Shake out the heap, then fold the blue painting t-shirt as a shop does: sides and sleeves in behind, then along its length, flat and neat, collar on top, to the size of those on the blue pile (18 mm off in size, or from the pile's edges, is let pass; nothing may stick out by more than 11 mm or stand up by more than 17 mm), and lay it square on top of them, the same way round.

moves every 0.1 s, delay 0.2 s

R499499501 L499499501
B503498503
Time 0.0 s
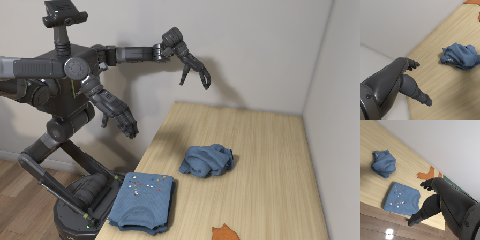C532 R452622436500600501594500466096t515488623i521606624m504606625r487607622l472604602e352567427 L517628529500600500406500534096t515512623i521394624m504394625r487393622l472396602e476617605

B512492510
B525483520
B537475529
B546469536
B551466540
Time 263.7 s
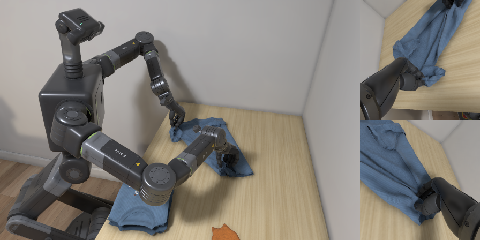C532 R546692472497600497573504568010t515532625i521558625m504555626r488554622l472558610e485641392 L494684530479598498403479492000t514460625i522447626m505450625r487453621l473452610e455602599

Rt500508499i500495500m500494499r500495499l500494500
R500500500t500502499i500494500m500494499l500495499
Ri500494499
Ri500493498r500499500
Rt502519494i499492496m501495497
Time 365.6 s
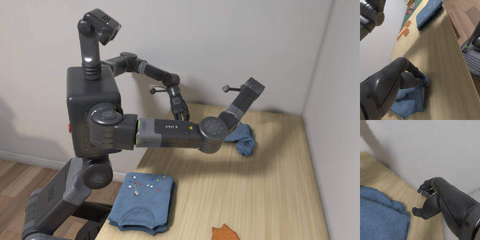C532 R572654537504596529514471595046t515517624i521577625m504577625r488577622l472580609e525627439 L500683534520598496484508598000t512458625i522450625m507447627r487453621l472452609e429630608

R485514535495501500500
R488511527496501500500
R491508519498501500500
R495503509499501500500
R498501502
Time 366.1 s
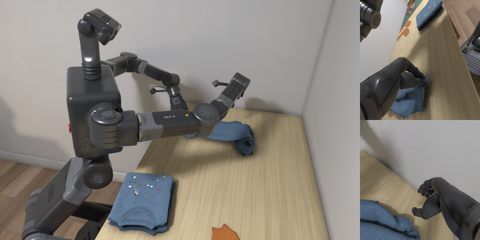C532 R565662555503598521516479596046t515517624i521577625m504577625r488577622l472580609e520626457 L500683534520598495484508598000t512458625i522450625m507447627r487453621l472452609e429630608

hold
hold
hold
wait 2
R500499497e501497498
R500499496
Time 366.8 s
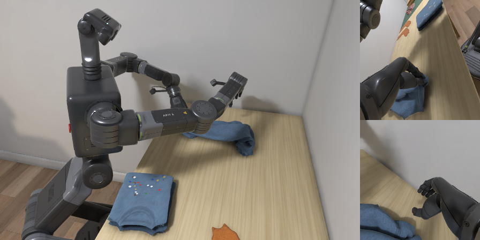C532 R564663557503598520517480596046t515517624i521577625m504577625r488577622l472580609e519626458 L500683534520598495484508598000t512458625i522450625m507447627r487453621l472452609e429630608

hold
hold
hold
R498498498500501500500
R498499496499503501500
R497500493497505501500
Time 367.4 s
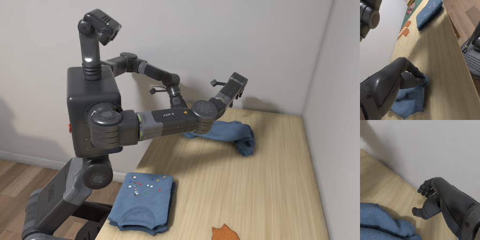C532 R565663556503598520517480596046t515517624i521577625m504577625r488577622l472580609e520625457 L500683534520598495484508598000t512458625i522450625m507447627r487453621l472452609e429630608

R497501491495507501500
R497503490495508502500
R496506491495509503500
R496509491494509502500
R496510491494509502500
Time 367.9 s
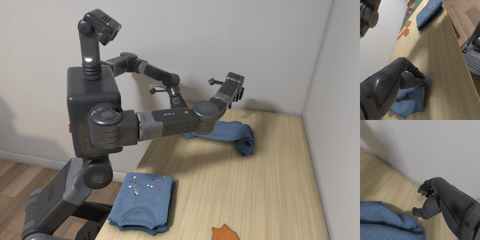C532 R563664553503599513528486595046t515517624i521577625m504577625r488577622l472580609e521624454 L500683534520598495484508598000t512458625i522450625m507447627r487453621l472452609e429630608

R497511492494509502500
R497513493494509502500
R497515494494509502500
R497516494495509502500
R497518494496507502500
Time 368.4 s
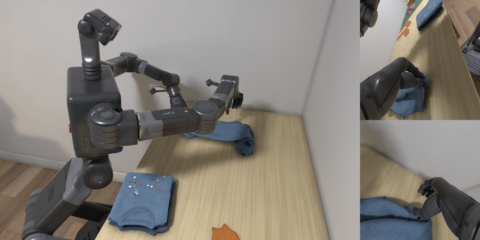C532 R562671549500600502543498590046t515517624i521577625m504577625r488577622l472580609e522623453 L500683534520598495484508598000t512458625i522450625m507447627r487453621l472452609e429630608

R497520494496505502500
R497523495497503501500
R498524496498502501500e497508504
R498521497499501501500
R499514497499501500500
